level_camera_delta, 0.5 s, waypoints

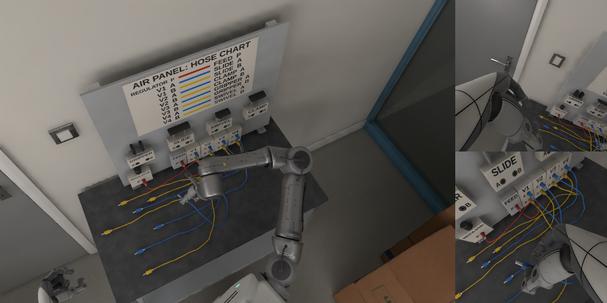R -133 1368 577, -67 70 -24, 35 59 73, 0, tips 18 41 123, 19 63 123, 7 48 69, -11 46 62. L -407 1149 244, 50 59 64, 82 -8 -57, 13, tips 16 -30 122, 18 -72 123, 7 -47 80, -11 -43 71. Base. Camera 1598, 2 87 50, 100 -2 0

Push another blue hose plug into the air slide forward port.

R501501605476534509500t501518492i503484491m500501499r500500500 L500500501500500500499t500500500m500500500r500499499 B500500500
